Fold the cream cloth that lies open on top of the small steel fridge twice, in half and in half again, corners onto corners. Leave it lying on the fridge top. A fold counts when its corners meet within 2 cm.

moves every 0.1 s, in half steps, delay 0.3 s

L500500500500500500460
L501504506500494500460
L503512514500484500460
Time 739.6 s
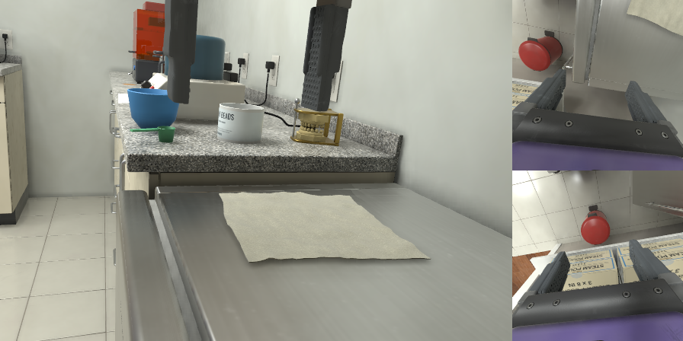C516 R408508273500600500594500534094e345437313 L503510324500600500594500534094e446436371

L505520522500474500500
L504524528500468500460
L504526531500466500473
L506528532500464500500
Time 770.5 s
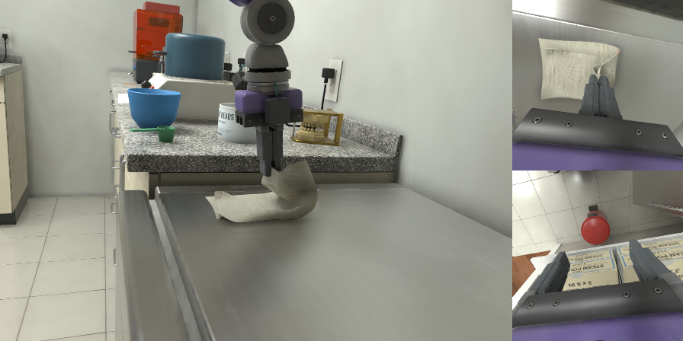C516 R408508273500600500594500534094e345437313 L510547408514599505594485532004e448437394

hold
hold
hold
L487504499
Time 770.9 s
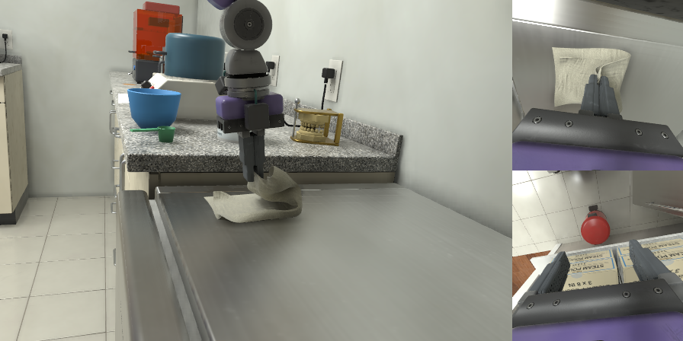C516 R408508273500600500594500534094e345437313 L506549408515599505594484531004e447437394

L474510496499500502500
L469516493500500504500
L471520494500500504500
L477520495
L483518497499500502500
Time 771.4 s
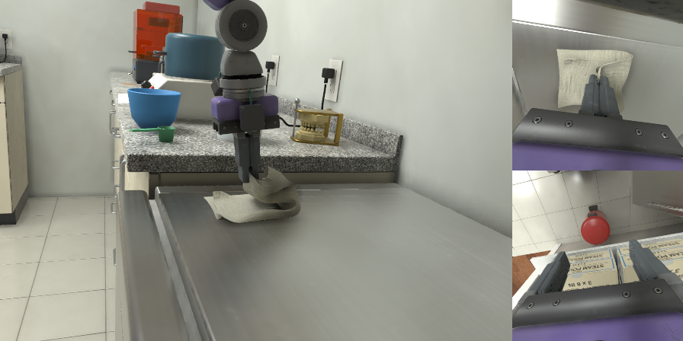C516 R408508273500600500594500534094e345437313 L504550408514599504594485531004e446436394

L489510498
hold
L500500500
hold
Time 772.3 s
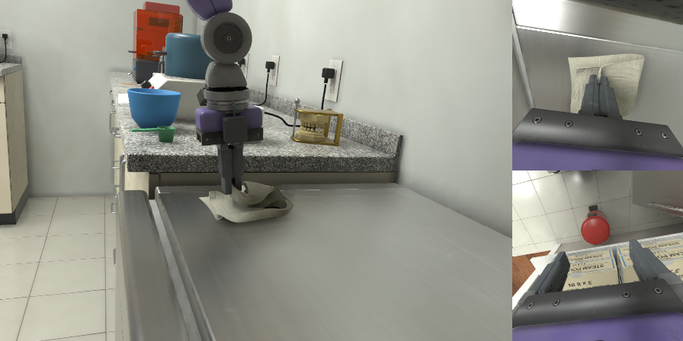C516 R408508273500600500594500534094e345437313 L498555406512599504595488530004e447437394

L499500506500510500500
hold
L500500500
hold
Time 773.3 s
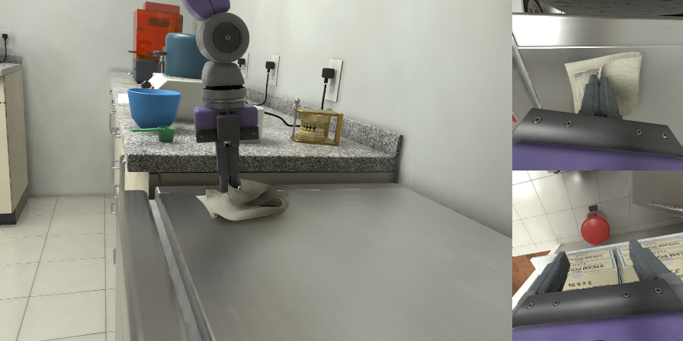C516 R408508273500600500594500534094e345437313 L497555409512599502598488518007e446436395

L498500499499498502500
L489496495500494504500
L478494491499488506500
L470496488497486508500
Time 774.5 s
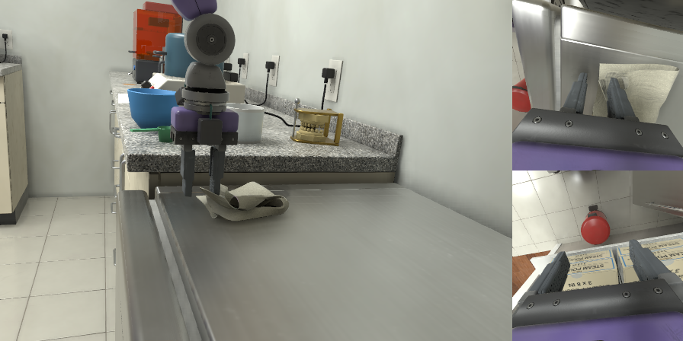C516 R408508273500600500594500534094e345437313 L485557404500600500593500536033e445435394

L504450500
L518436494500496500500
L537432486500494500500
L560450479500494500500
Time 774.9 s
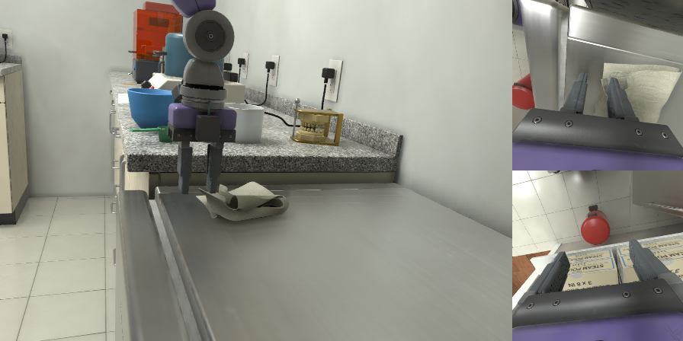C516 R408508273500600500594500534094e345437313 L485553404500600500593500537033e444434394

L575474474500494500500
L570488475500494500500
L556492478500494500500
L531496489
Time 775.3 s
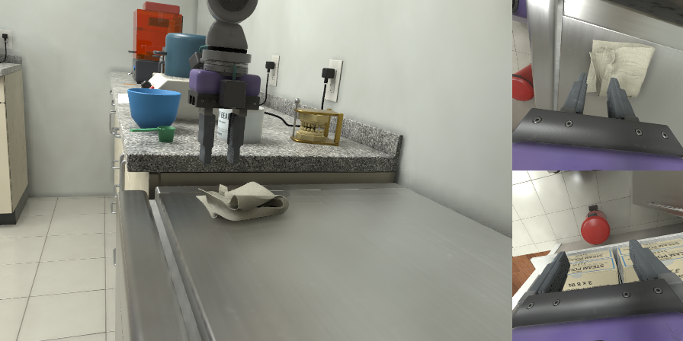C516 R408508273500600500594500534094e345437313 L495541400500600500591500541033e439431393

L509500496
hold
hold
L489504517
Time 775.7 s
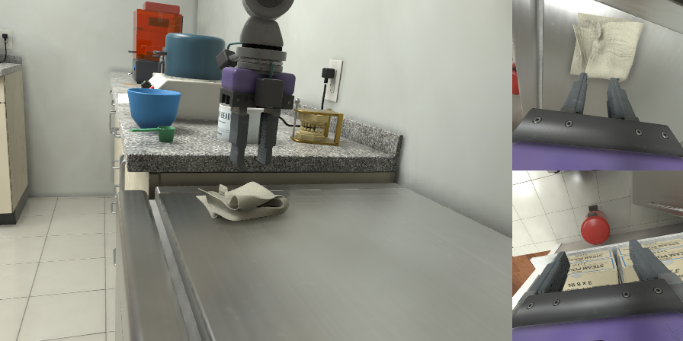C516 R408508273500600500594500534094e345437313 L504540396500600500590500544033e445435392

L477510533
L469512542
L470512545
L473512540
L480510528
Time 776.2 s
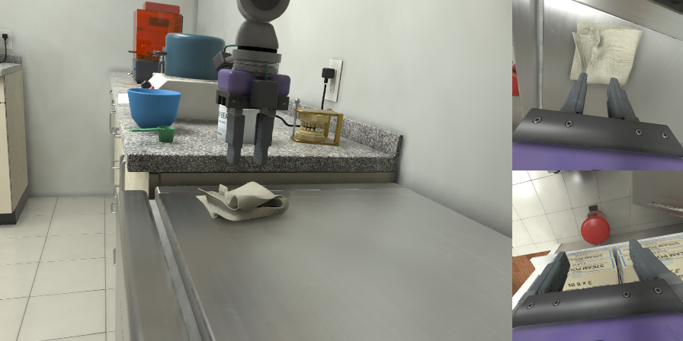C516 R408508273500600500594500534094e345437313 L502541400500600500590500544033e444435392

L490504515
L497500505
hold
hold
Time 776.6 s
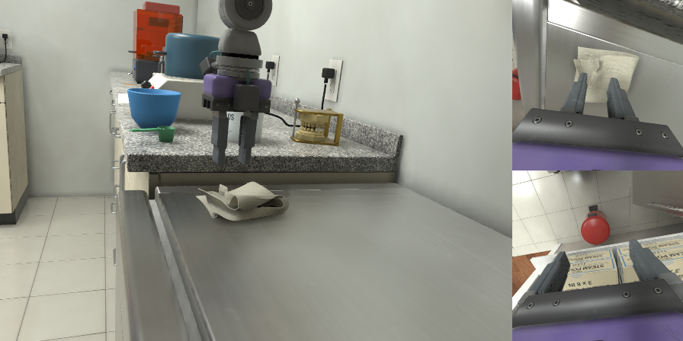C516 R408508273500600500594500534094e345437313 L496543408500600500590500544033e443434394

L512504481501496498540
L523508463503490495540
L532510449504486493540
L534512446504486493540
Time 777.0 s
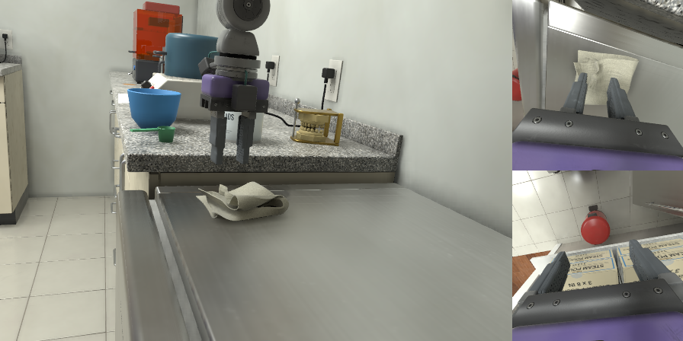C516 R408508273500600500594500534094e345437313 L496543409500600500590500544033e443434394

L530526455503490495540
L521540466502492497531
L512544481
L503542495
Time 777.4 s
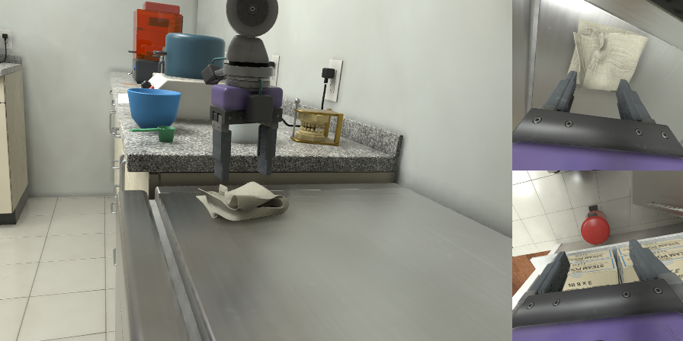C516 R408508273500600500594500534094e345437313 L503546398505600503585494552070e446435392

L500534500
L500524500
L500512500
hold
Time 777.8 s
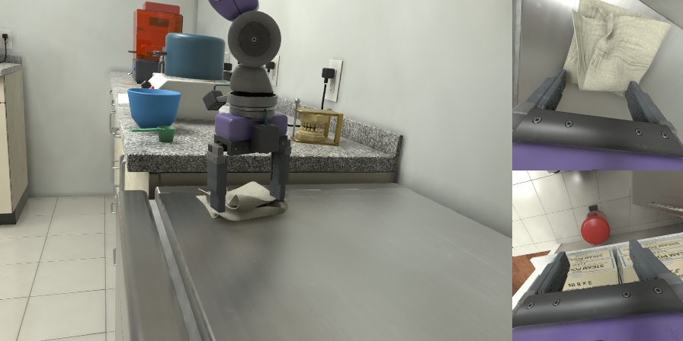C516 R408508273500600500594500534094e345437313 L505556394506600504583493555094e453441389

hold
hold
hold
L500502500
hold
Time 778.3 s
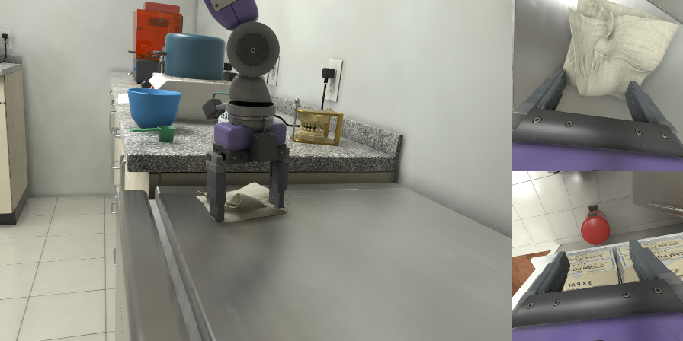C516 R408508273500600500594500534094e345437313 L505558394506600504583493555094e454442389

L500502500
L500502500
hold
hold
L500502500
hold
L500502500
L500504500
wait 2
L500502500500500500490
L497502498500500500490
L493504496500500500490
L492504495501500498490
L490502494501500498490
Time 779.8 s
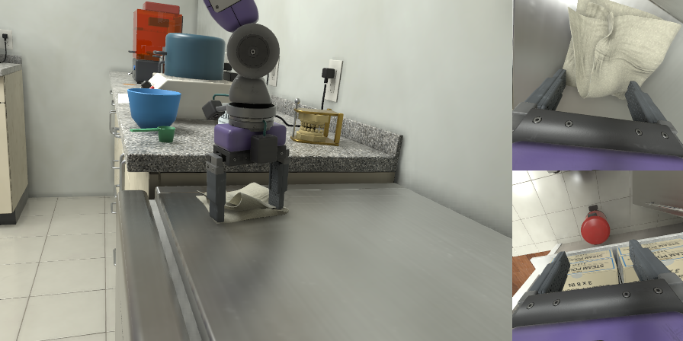C516 R408508273500600500594500534094e345437313 L505558394506600504584493555094e454442389

L492504495501500498490
L498504499501500498490
L502502501501500498495
hold
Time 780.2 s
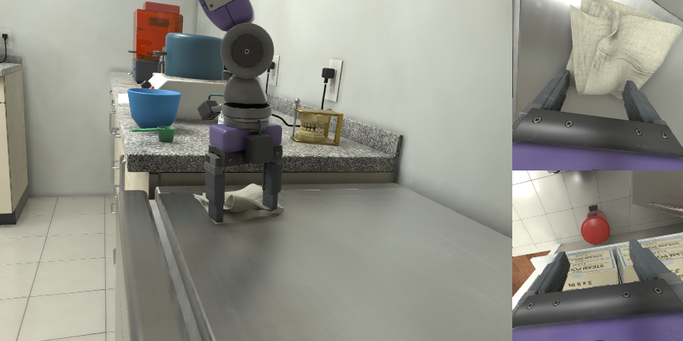C516 R408508273500600500594500534094e345437313 L503558393506600504583493555084e453441389

hold
hold
hold
hold
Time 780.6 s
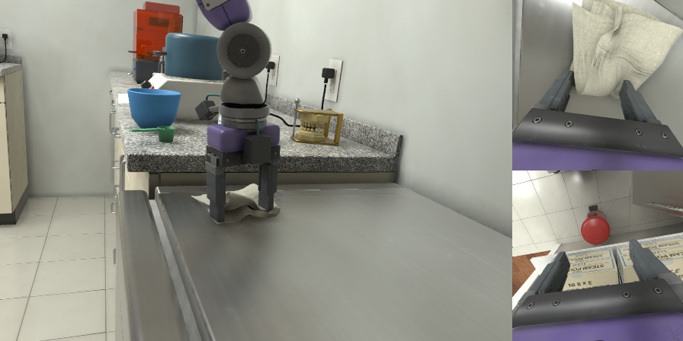C516 R408508273500600500594500534094e345437313 L503558393507600504583492555074e453441389

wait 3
L499476502498504503500
L498448503497510505500
L489436517496512507500
L478442531496514507500
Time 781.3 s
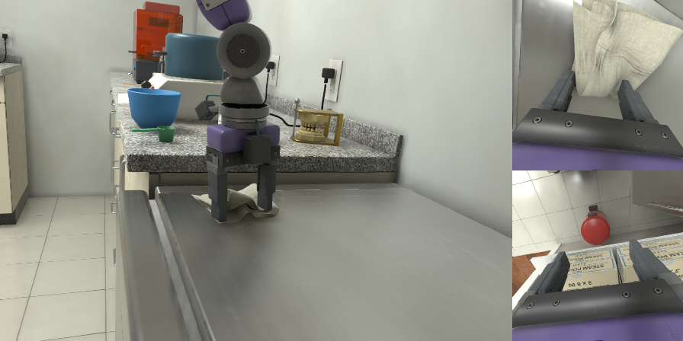C516 R408508273500600500594500534094e345437313 L503558393507600505583492555069e453441389

L475466541496512507500
L474488538497508505500
L483500523500504504500
L496500507
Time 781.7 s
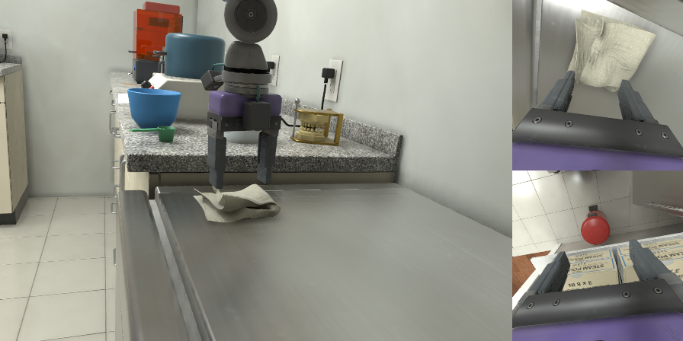C516 R408508273500600500594500534094e345437313 L500545398502600501589498546069e444435392

L502500501500500500500
hold
hold
L501508479500502500460
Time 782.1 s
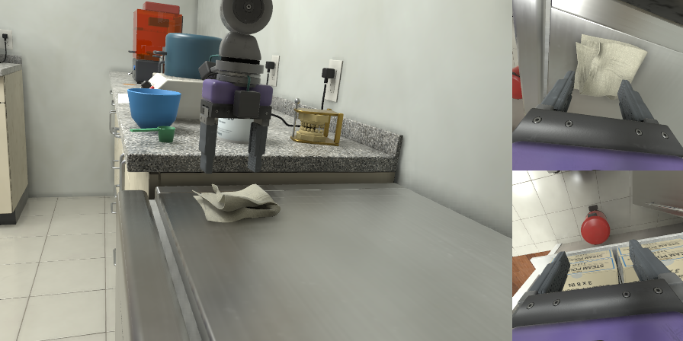C516 R408508273500600500594500534094e345437313 L497545402499600500590500544069e444434393

L502516459500504500460
L503524454500504500460
L501530461500504500460
L497536467500504500460
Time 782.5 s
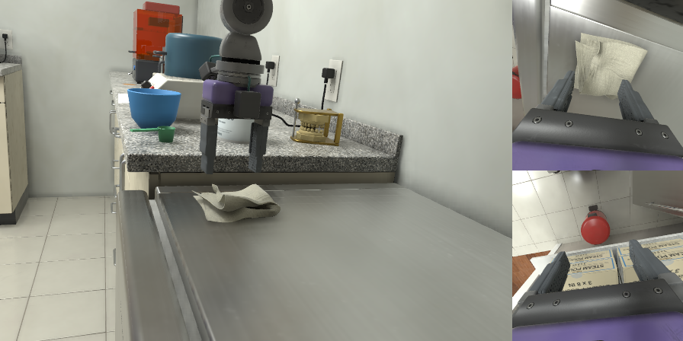C516 R408508273500600500594500534094e345437313 L497545400500600500590500543069e444435393

L496538476500504500467
L495534485
L496526491
L498514496
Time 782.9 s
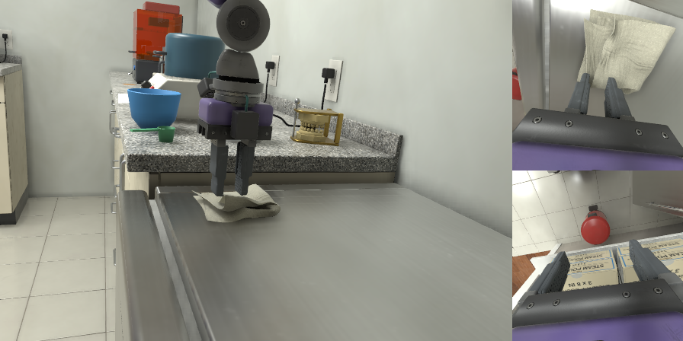C516 R408508273500600500594500534094e345437313 L497552391500600500591500540019e448437390

hold
hold
hold
hold
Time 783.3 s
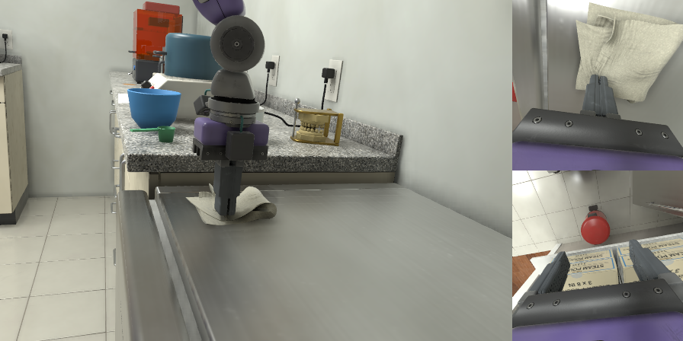C516 R408508273500600500594500534094e345437313 L497557389500600500592500539002e451439389

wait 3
L500502500
L500504500
hold
L500504500
hold
hold
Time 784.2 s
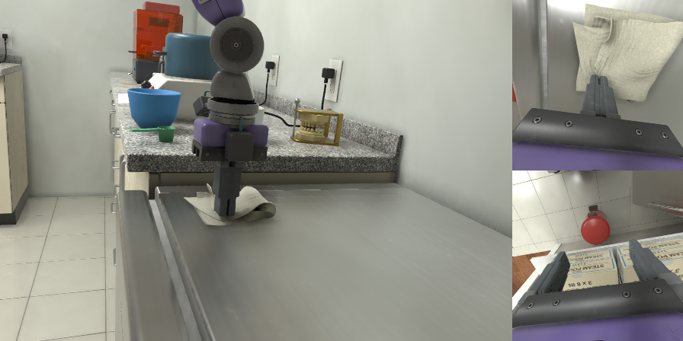C516 R408508273500600500594500534094e345437313 L496558389500600500592500539002e451439389

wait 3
L502504501
hold
L500504500
hold
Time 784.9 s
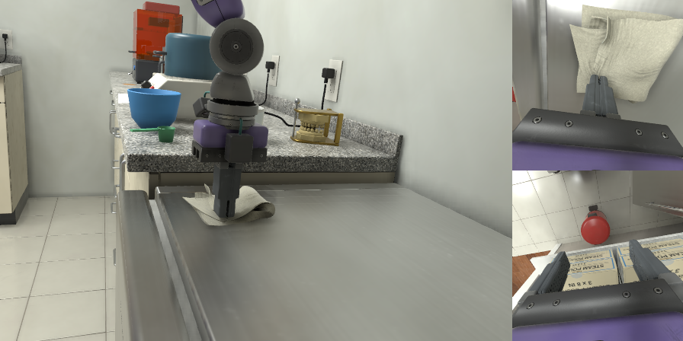C516 R408508273500600500594500534094e345437313 L497558389500600500592500539002e452440389

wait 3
L500504500
hold
L500504500
hold
L500504500
hold
hold
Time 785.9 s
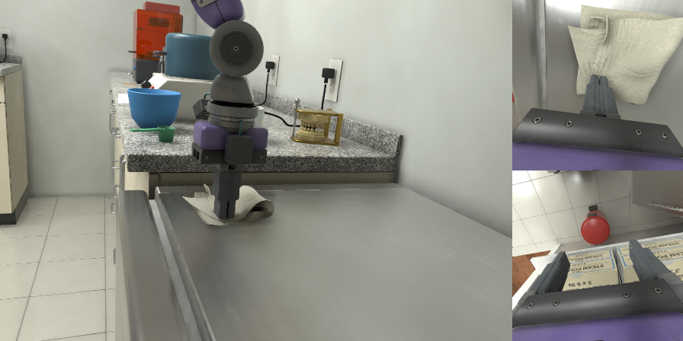C516 R408508273500600500594500534094e345437313 L496559389500600500592500539002e452440389

L500476500500496500500
L501448506500492500500
L507446535500488500500
L514458565500486500500
L516480583500486500500
L517500586500486500500
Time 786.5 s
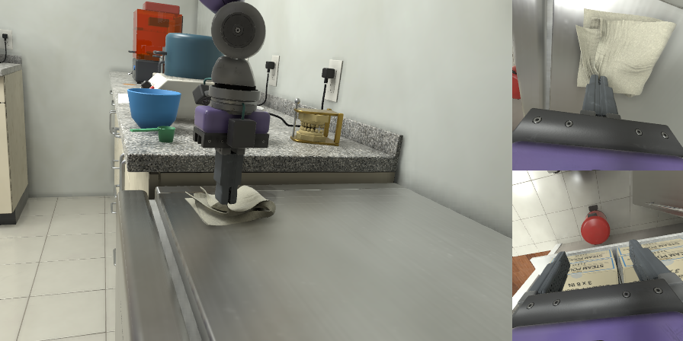C516 R408508273500600500594500534094e345437313 L497551391500600500590500543002e448437390

L514506572500488500500
L509504553500492500500
L505502529
hold
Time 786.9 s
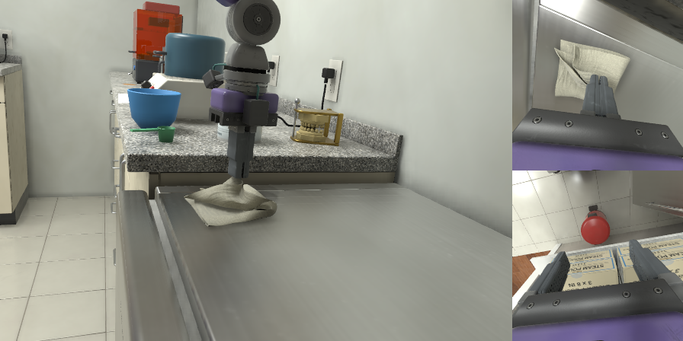C516 R408508273500600500594500534094e345437313 L501548410500600500585500553002e449438394

hold
hold
hold
L494502480500502500500
L488502459500506500500
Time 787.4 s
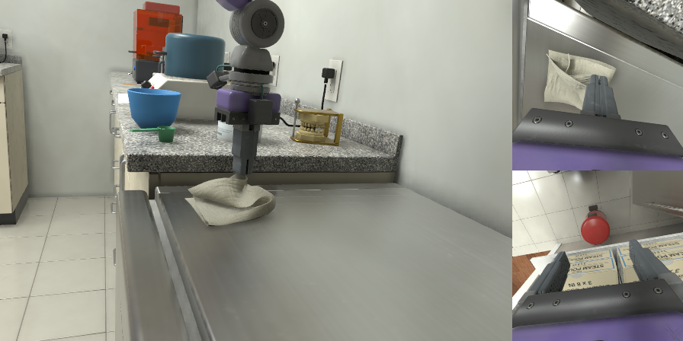C516 R408508273500600500594500534094e345437313 L501548414500600500584500554002e450439395

L486500451500508500500
L486500451500508500500
L489502450500508500500
L487504449500508500500
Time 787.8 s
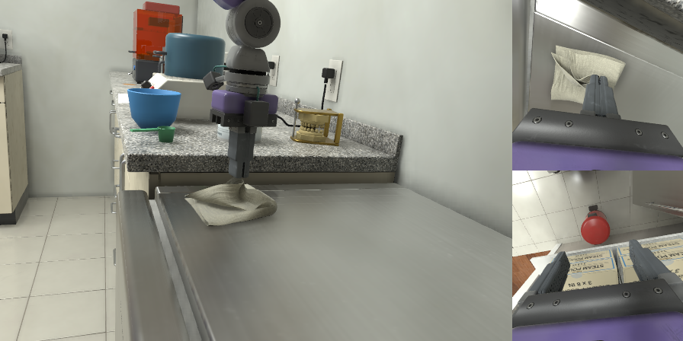C516 R408508273500600500594500534094e345437313 L500549408500600500586500552002e448438394

L486508451500508500500
L486514454500508500500
L489518458500508500500
L489520460500508500500
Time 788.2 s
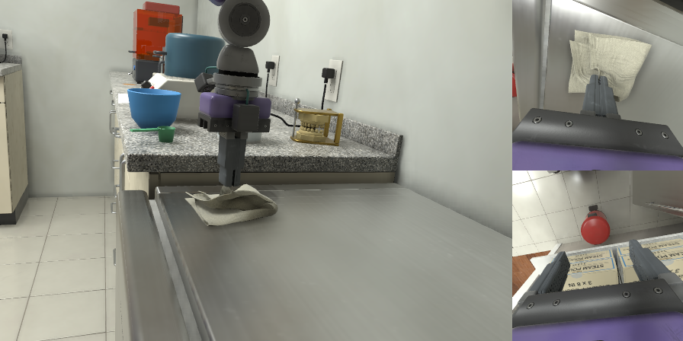C516 R408508273500600500594500534094e345437313 L497549397500600500589500546002e446436392

L492520467500508500500
L495516478
L497510489500502500500
hold
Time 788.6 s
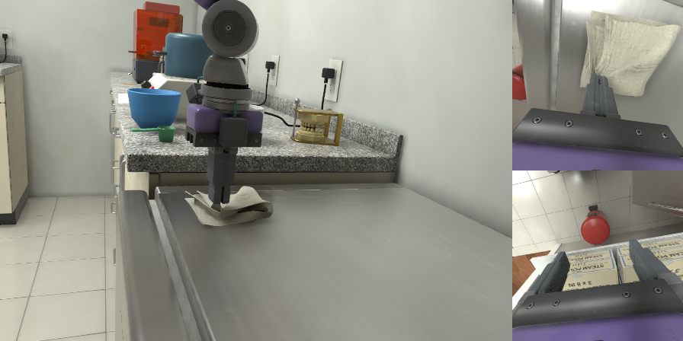C516 R408508273500600500594500534094e345437313 L494553388500600500591500541002e447436390

L498500499
hold
hold
L497500505
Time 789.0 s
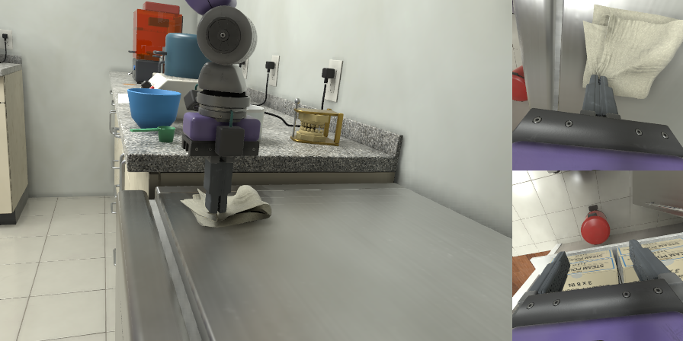C516 R408508273500600500594500534094e345437313 L494555385500600500592500539002e448437389

L491500511
L488502511
L489504510
L490506508
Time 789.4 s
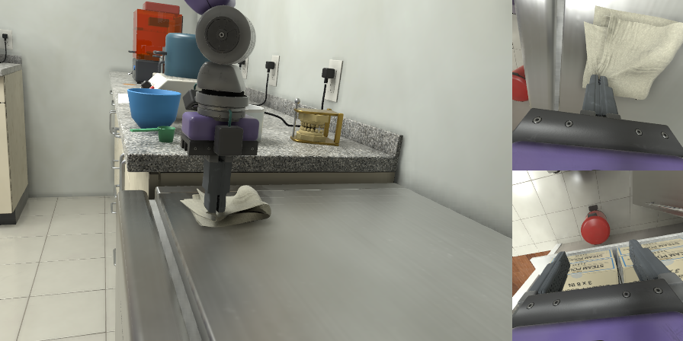C516 R408508273500600500594500534094e345437313 L492555386500600500592500539002e447436389

L492508505
L496506502
L499504502
hold
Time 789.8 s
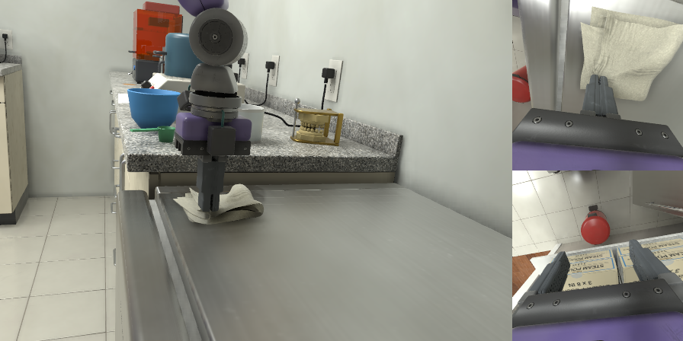C516 R408508273500600500594500534094e345437313 L491556388500600500592500539002e447436390

hold
L500500500500500500514
hold
hold
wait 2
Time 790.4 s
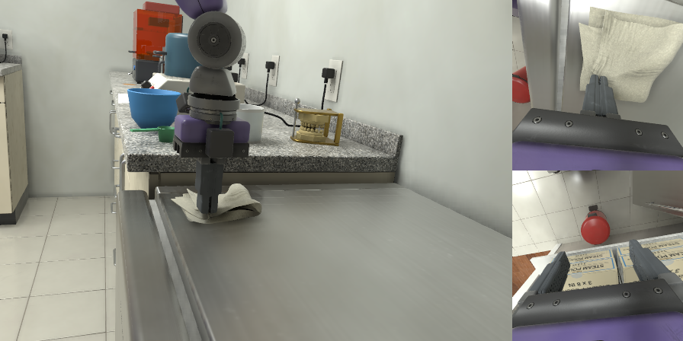C516 R408508273500600500594500534094e345437313 L490557388500600500592500539002e447436390

hold
hold
hold
L500496500
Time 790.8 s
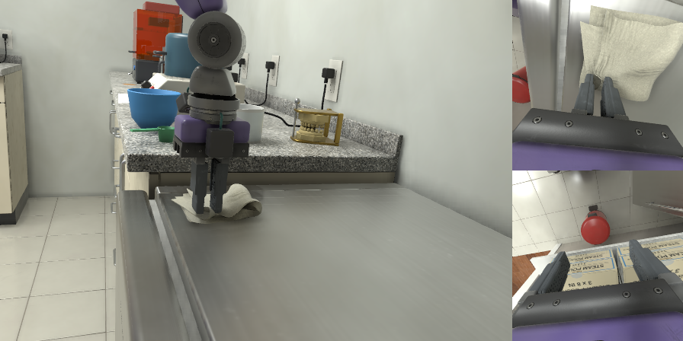C516 R408508273500600500594500534094e345437313 L490557388500600500592500539016e447436390

L500480500
L501460503
L507450516
L514454530
L520474543
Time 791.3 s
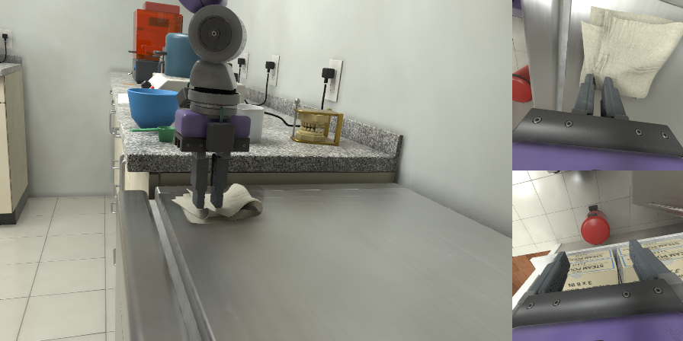C516 R408508273500600500594500534094e345437313 L490554388500600500592500539016e446435390

L524492553
L520502548
L514502535
L507500519
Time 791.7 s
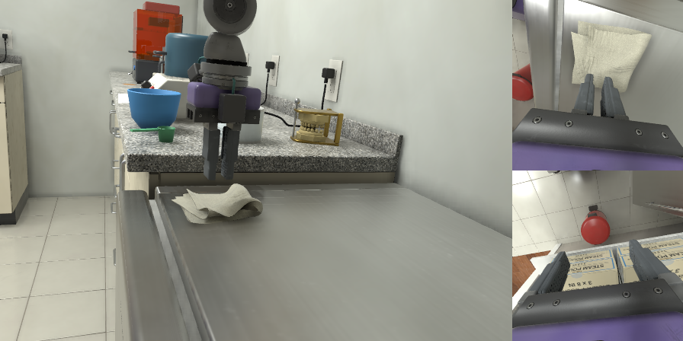C516 R408508273500600500594500534094e345437313 L494546396500600500592500539016e441433392

L504500505
hold
hold
L500500486502500497540
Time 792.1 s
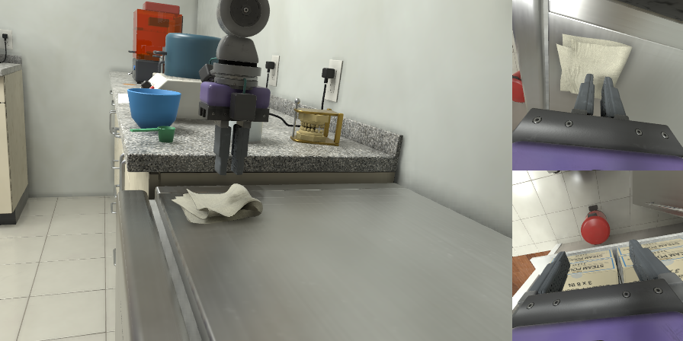C516 R408508273500600500594500534094e345437313 L496546402500600500592500539016e444434393

L500500469504498490540
L502500463505498489540
L502500463505496489540
L503502462505496489540
L502504463505498489540
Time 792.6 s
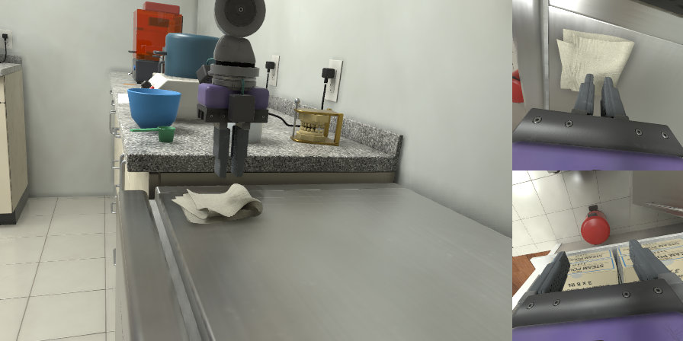C516 R408508273500600500594500534094e345437313 L497546398505600502591495540027e442433392

L500514469504498493528
L501526479502498497500
L501536491
L499538497501500498500
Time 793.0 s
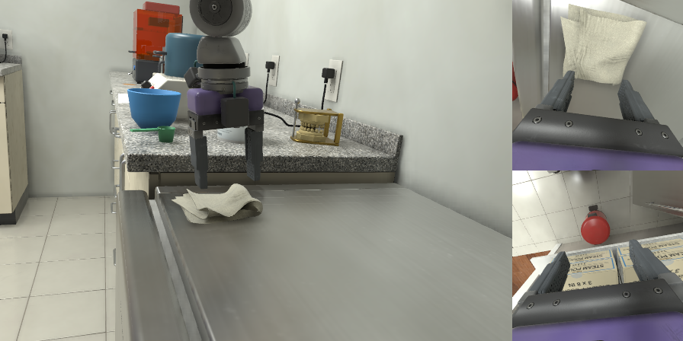C516 R408508273500600500594500534094e345437313 L497546391512599505590487541077e440432390

L500532500
L500526500
L499514502
hold
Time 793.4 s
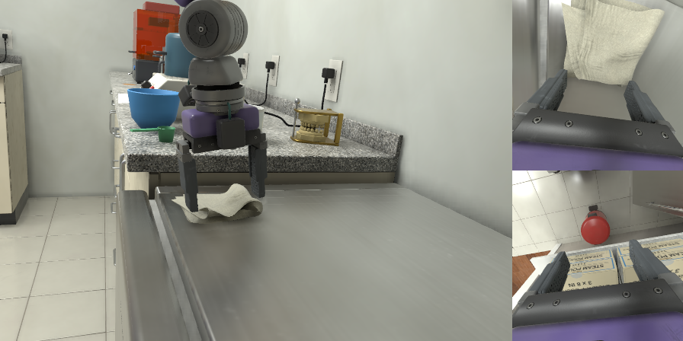C516 R408508273500600500594500534094e345437313 L497553388514599507589485542090e445435388

L500500500
hold
hold
hold
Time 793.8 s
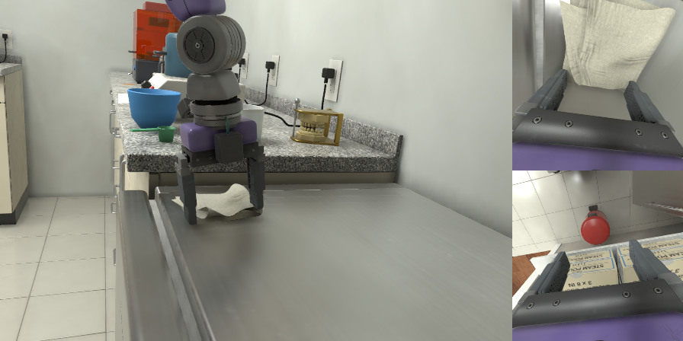C516 R408508273500600500594500534094e345437313 L497557388514599507589484542090e448436387

hold
L500502500
hold
hold
L500502500
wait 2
L500502500500500500490
L497504498500500500490
L492504497500500500490
L490506496
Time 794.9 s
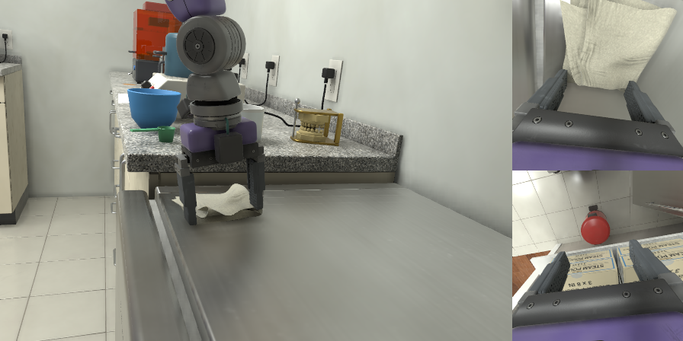C516 R408508273500600500594500534094e345437313 L497557388514599507589484542090e448436387

L493506496501500498490
L495504497
hold
L502504501498500499497
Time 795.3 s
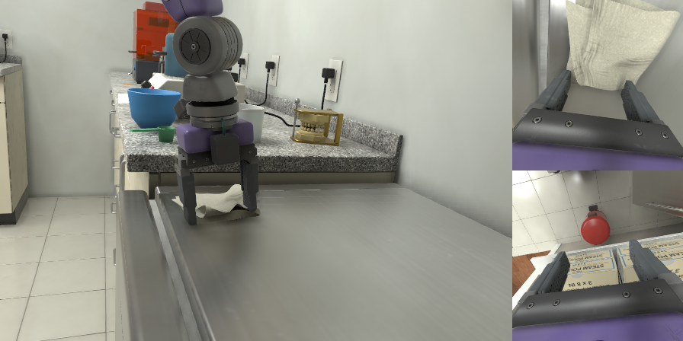C516 R408508273500600500594500534094e345437313 L495558387514599507589485542080e447436387

hold
hold
hold
hold
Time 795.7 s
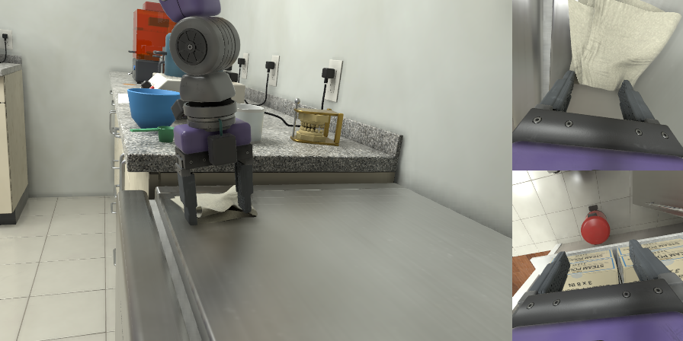C516 R408508273500600500594500534094e345437313 L495558387514599506590485542070e447436387

L500504500501500498490
L498504499501500498490
L497502498
L497504501502500497500
L497504501
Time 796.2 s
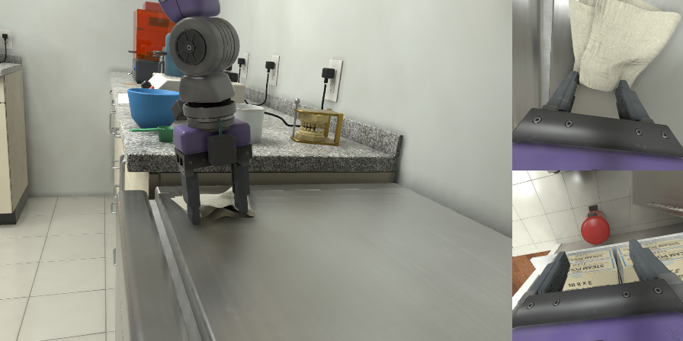C516 R408508273500600500594500534094e345437313 L495558387514599507589485542060e447436387

hold
hold
hold
hold
